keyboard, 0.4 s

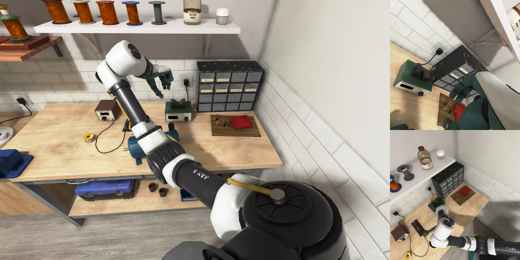R -119 333 584, 26 96 13, 28 -20 94, 35, tips 15 22 124, 24 72 125, 6 72 125, -10 40 66, -22 39 60. Base. Head -46 42. Camera 1465, 1 68 73, 100 -2 0

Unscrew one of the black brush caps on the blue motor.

> a16 f46 s16 k8 e1 l11 x1
